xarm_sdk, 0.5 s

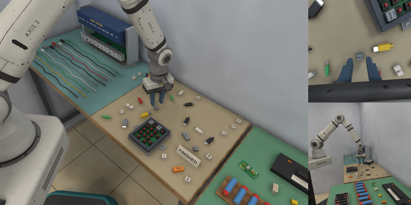R 386 -388 864, 0 0 -100, -49 87 1, 28. Base. Camera -259 -408 1479, 72 3 -69, 9 -100 4
arm.set_servo_cartesian([386.5, -388.3, 863.8, 179.7, -0.1, -150.6])
arm.set_gripper_position(216)
base.move(0.0, 0.0, 0.0)

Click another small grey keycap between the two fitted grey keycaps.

arm.set_servo_cartesian([386.1, -387.9, 843.4, 179.7, -0.1, -150.7])
